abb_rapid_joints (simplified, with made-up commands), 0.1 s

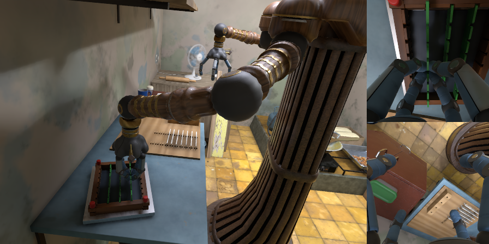R joints 97 83 -86 146 90 -98 -42, 372 -412 298, 0 0 -100, 0 100 0, 157, tips 0 -89 179, 89 0 179, 0 88 179, -88 0 179. L joints 74 84 -113 106 75 -71 -73, 576 476 73, -1 4 -100, 33 94 3, 7, tips 0 13 178, 13 0 178, 0 -13 178, -13 1 178. Torso joints 457. Base. Camera 262 1150 665, 17 -89 -43, -97 -22 8
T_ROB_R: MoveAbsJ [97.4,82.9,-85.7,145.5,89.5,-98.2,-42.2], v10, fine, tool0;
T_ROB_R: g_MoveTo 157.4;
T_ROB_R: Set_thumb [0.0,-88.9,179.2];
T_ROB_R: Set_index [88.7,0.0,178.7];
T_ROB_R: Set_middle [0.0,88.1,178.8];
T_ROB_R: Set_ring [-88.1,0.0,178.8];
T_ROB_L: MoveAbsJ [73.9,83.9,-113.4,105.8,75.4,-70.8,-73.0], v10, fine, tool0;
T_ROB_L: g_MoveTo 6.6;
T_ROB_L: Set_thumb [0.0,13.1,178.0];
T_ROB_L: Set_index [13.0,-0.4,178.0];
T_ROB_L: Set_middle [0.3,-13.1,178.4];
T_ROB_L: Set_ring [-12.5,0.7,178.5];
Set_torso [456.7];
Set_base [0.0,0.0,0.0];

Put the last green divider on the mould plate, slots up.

T_ROB_R: g_MoveTo 157.5;
T_ROB_R: Set_thumb [0.0,-89.3,179.6];
T_ROB_R: Set_index [89.1,0.0,178.7];
T_ROB_R: Set_middle [0.0,88.4,178.7];
T_ROB_R: Set_ring [-88.4,0.0,178.7];
T_ROB_L: MoveAbsJ [73.9,83.5,-113.4,105.6,75.3,-70.5,-73.2], v30, fine, tool0;
T_ROB_L: g_MoveTo 0.0;
T_ROB_L: Set_thumb [0.0,7.1,174.6];
T_ROB_L: Set_index [4.0,3.5,173.0];
T_ROB_L: Set_middle [-1.9,-2.9,172.6];
T_ROB_L: Set_ring [-1.4,-1.6,172.4];
Set_base [0.0,-0.1,0.0];
